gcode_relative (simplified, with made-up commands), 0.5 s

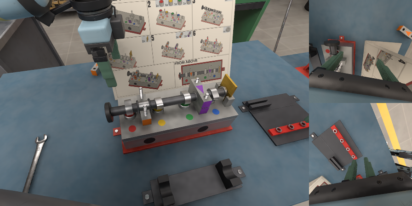R 419 -313 956, 0 0 -100, -100 -5 0, 22. L 499 152 999, 1 -5 -100, 98 21 0, 100. Base. Head 8 51. Camera 212 10 1231, 62 8 -78, 13 -99 0

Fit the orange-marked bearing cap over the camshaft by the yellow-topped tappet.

T1 G91 G1 X29.3 Y10.5 Z-47.2 A-0.1 B0.0 C41.2 S22.1
T2 G91 G1 X11.5 Y103.9 Z-30.7 A-2.8 B-0.4 C-7.1 S99.6
